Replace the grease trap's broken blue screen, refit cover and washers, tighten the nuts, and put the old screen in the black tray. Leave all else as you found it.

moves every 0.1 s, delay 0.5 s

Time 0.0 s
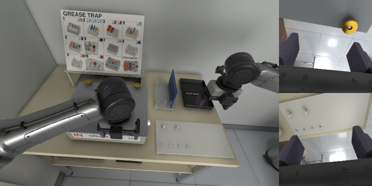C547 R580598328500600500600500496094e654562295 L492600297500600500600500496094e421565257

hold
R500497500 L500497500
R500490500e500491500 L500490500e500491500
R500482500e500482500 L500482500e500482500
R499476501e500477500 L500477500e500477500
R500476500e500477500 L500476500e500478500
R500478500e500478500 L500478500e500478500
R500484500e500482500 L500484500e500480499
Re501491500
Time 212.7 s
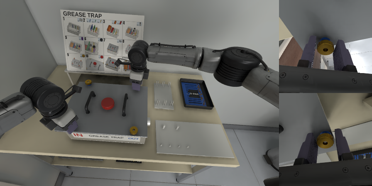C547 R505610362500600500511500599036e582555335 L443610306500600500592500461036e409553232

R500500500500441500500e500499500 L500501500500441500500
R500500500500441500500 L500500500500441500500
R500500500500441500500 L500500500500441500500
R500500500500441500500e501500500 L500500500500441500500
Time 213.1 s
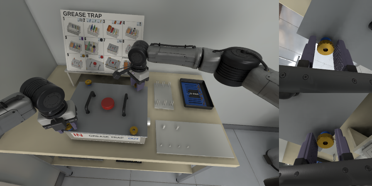C547 R505610362500600500431500572036e582555335 L443610306500600500589500546036e409552232

R500500500500441500500 L500500500500440500500
R500500500500445500464e501498500 L500500500500444500464
R500500500500465500500 L500500499500465500500
R500500500500486500500
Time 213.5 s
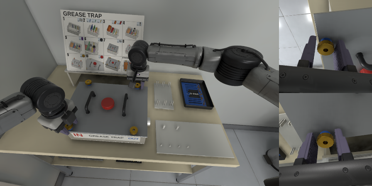C547 R505610362500600500400500493036e582554335 L443610306500600500522500598036e409552232

R500500500 L500500500500498500500
hold
hold
R500500500500505500500 L500500500500504500500
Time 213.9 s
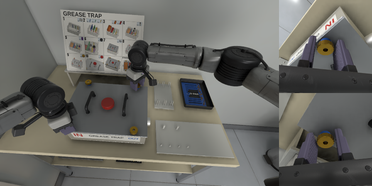C547 R505610362500600500439500421036e582554335 L443610306500600500440500580036e409553232

R500500500500525500500 L500500500500525500500
R500500500500546500500e500499500 L500500500500547500500
R500500500500556500500 L501500500500557500500
R500500500500558500500 L501500500500558500500
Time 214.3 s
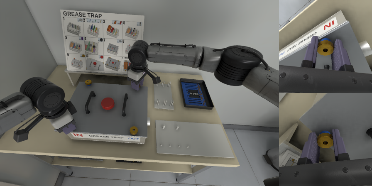C547 R505610362500600500450500414028e582554335 L443610306500600500431500573028e409553232

R500500500500560500500e499499500 L501500500500559500500
R500500500500560500500 L501500499500559500500
R500500500500560500500 L501500499500560500500
R500500500500559500500 L501500499500560500500
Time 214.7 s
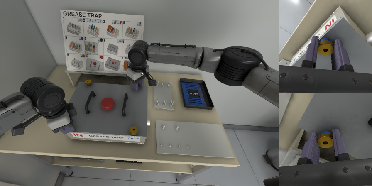C547 R505610362500600500423500437028e582554335 L443610306500600500461500592028e409553232

R500500500500558500500e500499500 L501500499500559500500
R499500500500559500500 L500500499500559500500
R499500500500559500500 L500500499500559500500
R499500500500559500500e500500500 L500500499499559500500e500497501
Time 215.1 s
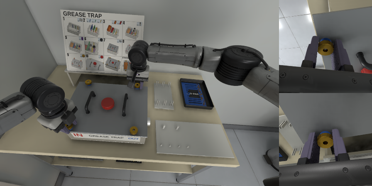C547 R505610362500600500402500518028e582554335 L443610306500600500545500589028e409553232

R499500500500560500500 L500500499500559500500
R499500500500559500500 L500500499500559500500
R499500500500559500500e499499500 L500500499500559500500
R499500501500559500500 L499500499500559501500
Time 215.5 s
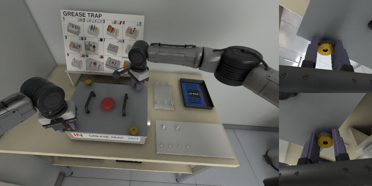C547 R506610362500600500451500587028e582555335 L443610306500600500597500523028e409553232

R499500501500559500500 L499500499500559501500
R499500501500560500500 L499500499500560501500
R499500501500559500500e501500499 L499500499500559500500
R500500501500559500500 L499500499500559500500
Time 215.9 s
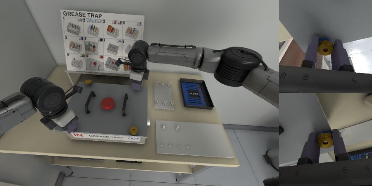C547 R506610362500600500535500594028e582556335 L443610306500600500580500440028e409552232

R500500501500559500500 L499500500500559500500
R500500501500560500500e499500501 L499500500500559500500
R500500501500559500500 L499500500500559500500
R500500501500559500500 L499500500500560500500
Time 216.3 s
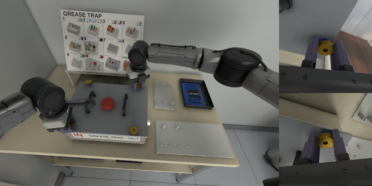C547 R505610362500600500595500533028e582556335 L443610306500600500505500400028e409553232

R500500501500559500500 L499500500500559500500
R500500501500555499500e499499500 L500500500500555500500e501497500
R500500501500535499500 L500500500500535500500
R500500500500513500500
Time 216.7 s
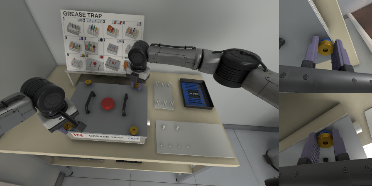C547 R505610362500600500586500448028e582556335 L443610306500600500427500432028e409552233

R500500500500502500500
hold
R500500501500500500510 L500500500500500500510
R500500501500500500509 L500500500500500500508
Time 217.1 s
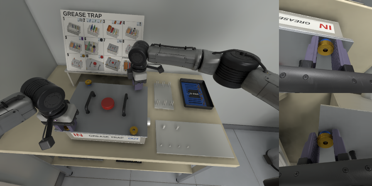C547 R505610362500600500518500402028e582557335 L443610306500600500401500511028e409552233

hold
R500500500
R500500499500496500500 L500500500500496500500
R500500499500478500500 L500500500500478500500
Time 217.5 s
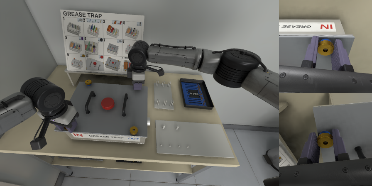C547 R505610362500600500506500400028e582557335 L443610306500600500402500522028e409552233

R500500500500458500500 L500500500500458500500
R500500500500448500500 L500500500500448500500
R500500500500447500500e500498500 L500500500500447500500
R500500500500446500500 L500500500500446500500
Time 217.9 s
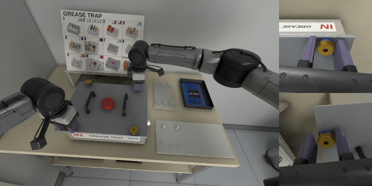C547 R505610362500600500506500400037e582557335 L443610306500600500402500522036e409552233

R500500500500446500500 L500500500500447500500
R500500500500446500500e500498500 L500500500500446500500
R500500500500447500500 L500500500500446500500
R499500500500446500500 L500500500500446500500
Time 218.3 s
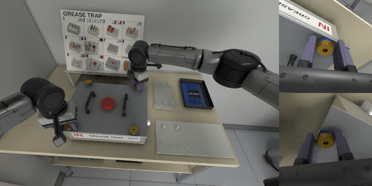C547 R505610362500600500562500422037e582557335 L443610306500600500408500462036e409552232

R499500500500446500500e498496500 L500500500500447500500
R500500500500447500500 L500500500500447500500e500499501
R500499500500446500500 L500500500500446500500
R500500500500446500500 L500500501500446500500
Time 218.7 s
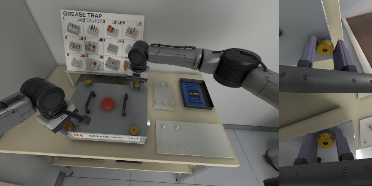C547 R506610362500600500599500490037e582556335 L443610306500600500462500407036e409553232

R500500500500446500500 L500501500499446500500
R501500500500447500500 L500500500500447500500
R500500500500446500500e500498500 L500499500500446500500
R500500500500446500500 L500500500500446500500
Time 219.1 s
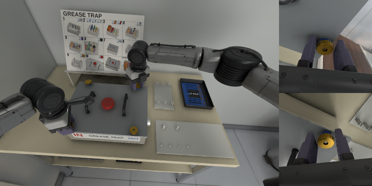C547 R505610362500600500577500564037e582555335 L443610306500600500540500408036e409553232

R500500500500450500464 L500501500500450500464
R500501500500469500500 L500500500500469500500
R500500500500488500500 L500500500500488500500
hold
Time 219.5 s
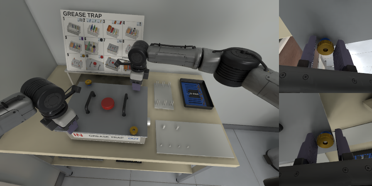C547 R505610362500600500508500600037e582556335 L443610306500600500593500464036e409553232

L500500500
hold
R500500501500504500500 L500499500500504500500
R500500501500522500500e501497500 L500499500500522500500
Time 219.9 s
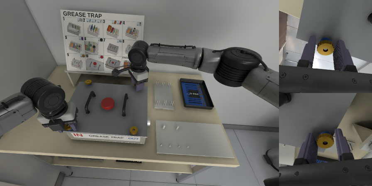C547 R505610362500600500452500588037e582555335 L443610306500600500598500521036e409553232

R500500501500542500500 L500499500500542500500
R500500501500552500500 L500500500500552500500e499496500
R500500501500555500500 L500500500500554500500
R500500501500554500500e501498500 L500500500500554500500
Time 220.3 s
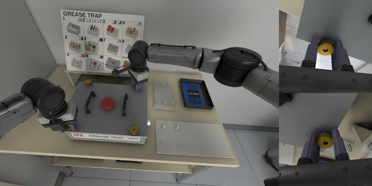C547 R505610362500600500452500588028e582555335 L443610306500600500598500521028e409553232

R500500500500554500500 L500500500500554500500
R500500500500554500500 L500500500500553500500
R500500500500554500500 L500500500500553500500
R500500500500554500500 L500500500500554500500
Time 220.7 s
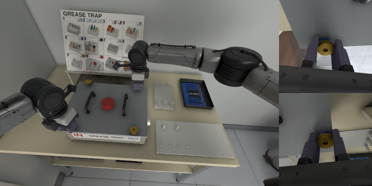C547 R505610362500600500511500599028e582555335 L443610306500600500592500461028e409553232

R500500500500554500500e500500500 L500500500500554500500
R500500500500554500500 L500500500500554500500
R500500500500553500500 L500500500500553500500
R500500500500553500500e500500500 L500499499500553500500
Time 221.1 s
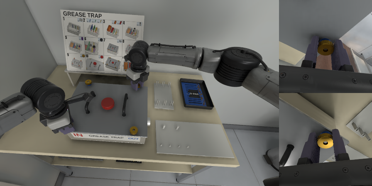C547 R505610362500600500579500562028e582555335 L443610306500600500537500407028e409552232

R499500500500554500500 L500499499500554500500
R499500500500555500500 L500499499500555500500
R499500500500555500500e498500500 L499500500500554500500
R499500500500556500500 L499500500500555500500
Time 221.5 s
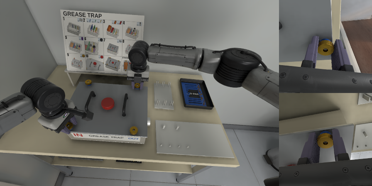C547 R505610362500600500599500487028e582556335 L443610306500600500459500409028e409552232

R500500501500551500500 L500500500500552500500
R500500501500532500500 L500500500500533500500
R500500501500513500500
hold
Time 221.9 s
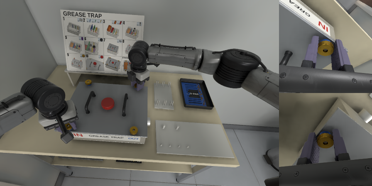C547 R505610362500600500561500421029e582557335 L443610306500600500407500464028e409552232

L500500500500502500500
hold
hold
R500500501500501500516 L500500501500501500516
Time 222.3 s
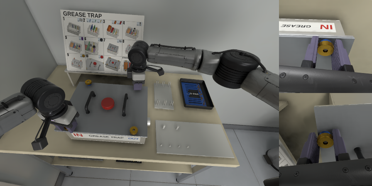C547 R505610362500600500508500400029e582557335 L443610306500600500402500520028e409553232

hold
hold
hold
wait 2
R500499499 L500498499
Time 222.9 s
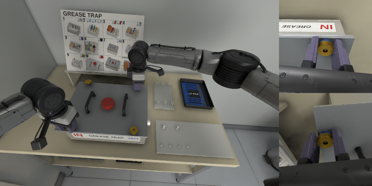C547 R505610362500600500506500400028e582557335 L443610306500600500402500521027e409553232

R500491499 L500491499
R499481500e502486501 L500481500
R497471500 L500472503
R493465500500500500536 L501465507500500500536
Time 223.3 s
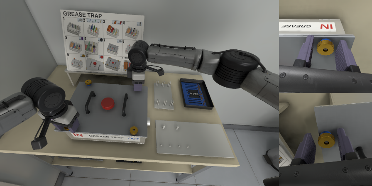C547 R505610363500600500506500400044e582557335 L443610306500600500402500522043e409553233

R486461499 L503461514
R480461498 L504461520e500495523
R481469499 L503470519
R488481499 L502480512
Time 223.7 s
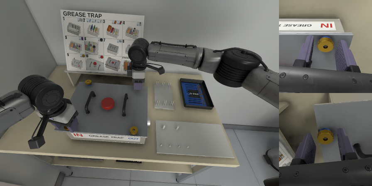C547 R505606362500600500506500400044e582555335 L443606306500600500402500522043e409552232

R495492499 L502491505
R499498499
hold
hold
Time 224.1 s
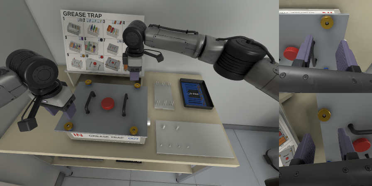C547 R500590362500600500506500400051e576546333 L444590311500600500402500522050e410550238

hold
hold
L500501500
hold
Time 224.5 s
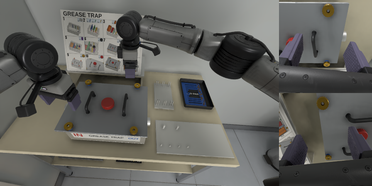C547 R497585362500600500506500400080e572543331 L445585315500600500402500522079e410549242

hold
hold
hold
hold
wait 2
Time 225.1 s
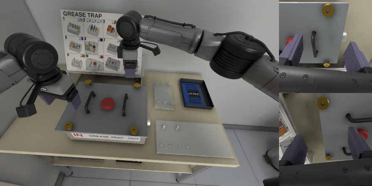C547 R497585362500600500506500400080e572543331 L445585315500600500402500522079e410549242

hold
hold
hold
hold
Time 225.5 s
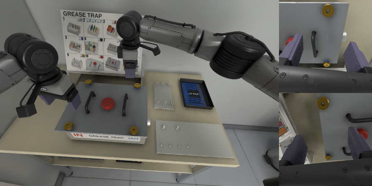C547 R497585362500600500506500400080e572543331 L445585315500600500402500522079e410549242

hold
hold
hold
hold
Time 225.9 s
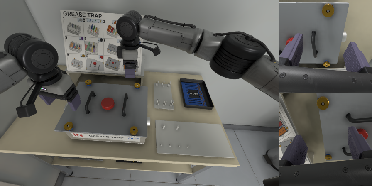C547 R497585362500600500506500400080e572543331 L445585315500600500402500522079e410549242

done
